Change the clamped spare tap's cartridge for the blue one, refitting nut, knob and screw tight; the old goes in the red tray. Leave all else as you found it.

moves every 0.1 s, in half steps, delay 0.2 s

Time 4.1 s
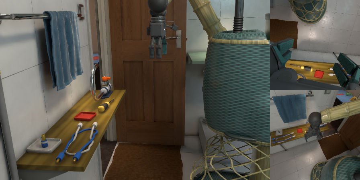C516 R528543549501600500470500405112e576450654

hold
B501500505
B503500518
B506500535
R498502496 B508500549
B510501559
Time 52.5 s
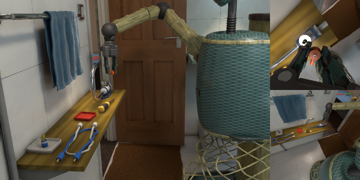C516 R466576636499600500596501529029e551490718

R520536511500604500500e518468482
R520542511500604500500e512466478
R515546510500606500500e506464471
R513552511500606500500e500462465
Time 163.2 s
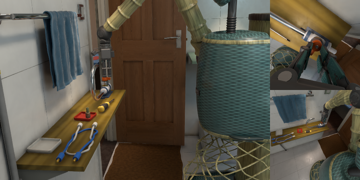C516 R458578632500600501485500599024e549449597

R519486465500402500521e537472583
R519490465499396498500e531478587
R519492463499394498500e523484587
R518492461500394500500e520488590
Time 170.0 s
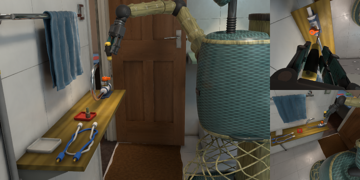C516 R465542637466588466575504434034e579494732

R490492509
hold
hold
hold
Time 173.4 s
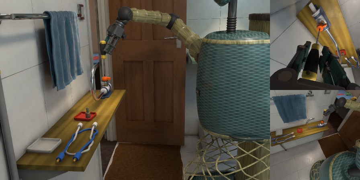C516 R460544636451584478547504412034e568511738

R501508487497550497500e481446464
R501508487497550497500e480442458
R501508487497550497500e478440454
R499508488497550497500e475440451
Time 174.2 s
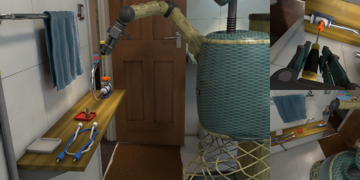C516 R461544631448584516477504403034e560490723

R498506492497536497500e477468457
R498506494495526497500
R499506498496516499500
hold
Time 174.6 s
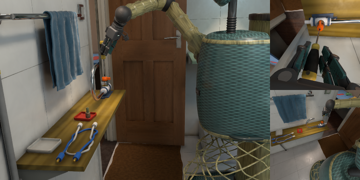C516 R460544629454584529452504412034e555480712

hold
R499504502495492497500
R498500507495482497500
R499494504498484499500
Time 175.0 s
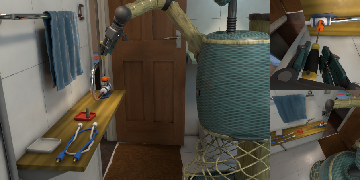C516 R460544629454584529452504412034e555480711

R500488500
R502482493499496496500
R507482490499490490500
R515498481498478478500e488510503
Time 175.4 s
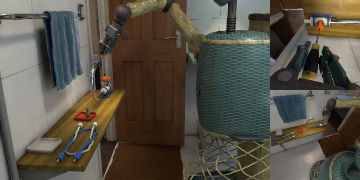C516 R460542630454585524459503409034e557481714

R522516469499466467500e473518501
R524528460500456456500e460518491
R525536455503450451500e448514478
R524538453506450450500e438506464
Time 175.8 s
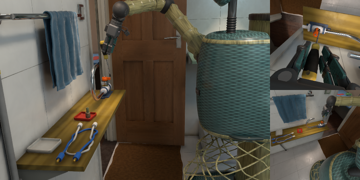C516 R463543625467593515479509403034e554483714

R522538454512450449500e429500448
R520538455517448451500e422496433
R517538458522448454500e421494423
R515536458527450457500e420492411
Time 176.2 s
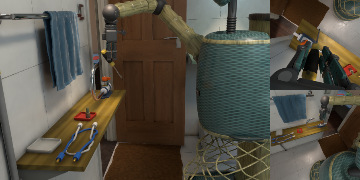C516 R469553614503598517527516405034e537485703

R513536459531450458500e421494400
R511536459537450462500e425494391
R509536460538448466500e429498385
R506538457541448469500e434500380
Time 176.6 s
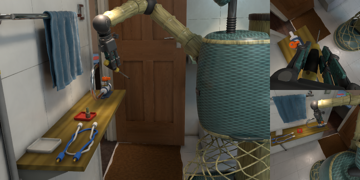C516 R472561605521587544566520428034e520483681

R501540454543452475500e441504375
R497546447538458481500e445512374
R494554437532464487500e451516375
R490564430521478492500e473498362
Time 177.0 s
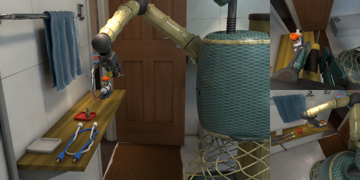C516 R472570595515565575591521464034e506485654

R482568424510490497500e497480347
R475568422e511480343
R468568426e516488347
R465564437e516500360
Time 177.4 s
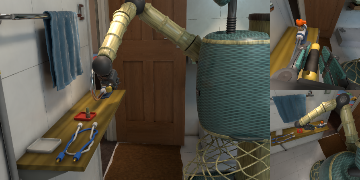C516 R469585578509555583595520477034e503483621

R467558449e501520404
R475550470
R483540490
R493524498
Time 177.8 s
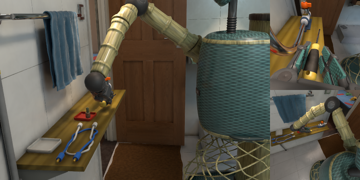C516 R462599567508556583595520477034e504487598

R497510497
R499504498
R501502502500500500511
hold
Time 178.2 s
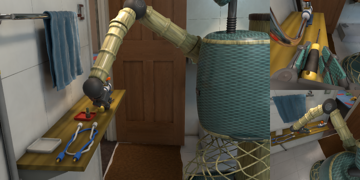C516 R461602566508556582595520477034e502489597

hold
hold
hold
hold
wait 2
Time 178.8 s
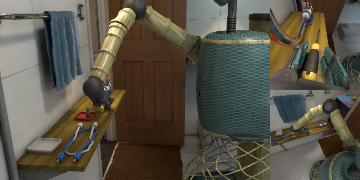C516 R461603567508556582595520477045e502489597

R501502502
R501502504
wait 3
R501492496
R504480491
R515460485e515478502
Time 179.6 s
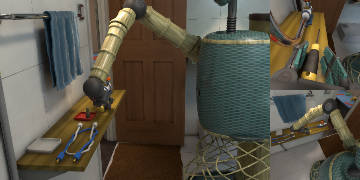C516 R461602567508556582595520476045e502489597

R526444482e523468506
R544442485e533458505
R561446489500500500535e537452506
R574452491e540452507
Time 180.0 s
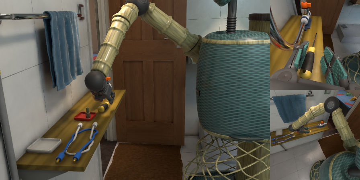C516 R465593564508557582595520477045e506485598

R576460490e537458506
R560472493e528470504
R538482495
R518494499
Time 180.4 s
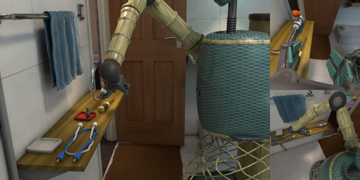C516 R481583561507557582595521477080e514474599

hold
R500500500
hold
hold
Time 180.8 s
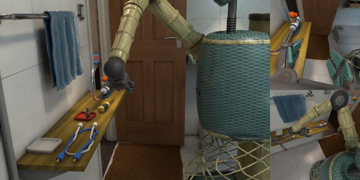C516 R485582561508556582595521477080e517472599

hold
hold
hold
hold
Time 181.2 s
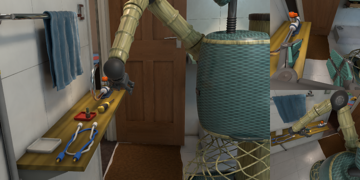C516 R485582561508556582595520477080e517472600

hold
hold
hold
hold
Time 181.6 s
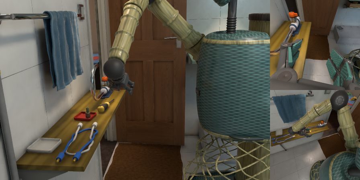C516 R485582561508556582595520477080e517472600

done
